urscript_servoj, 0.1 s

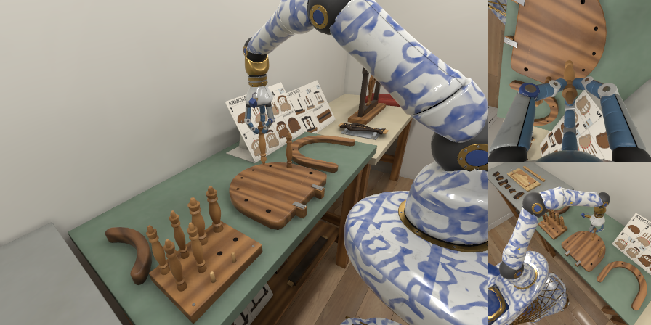R joints -10 42 -34 76 24 70 -23, 594 -99 228, -1 1 -100, 100 -6 -1, 13, tips 0 -14 145, 13 7 146, -12 8 146. Torso joints 569. Base. Camera 85 533 537, 61 -64 -47, -75 -65 -9
servoj([-0.1727, 0.7281, -0.5990, 1.3196, 0.4171, 1.2294, -0.3936])
rq_move(232)
set_thumb([0.000, -0.014, 0.145])
set_index([0.013, 0.007, 0.146])
set_middle([-0.012, 0.008, 0.146])
set_torso([0.569])
set_base([0.000, 0.000, 0.0000])

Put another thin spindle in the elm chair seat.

servoj([-0.0565, 0.8110, -0.5893, 1.1796, 0.4403, 1.2778, -0.4550])
rq_move(254)
set_thumb([0.000, -0.005, 0.141])
set_index([0.001, 0.000, 0.139])
set_middle([-0.001, 0.000, 0.139])
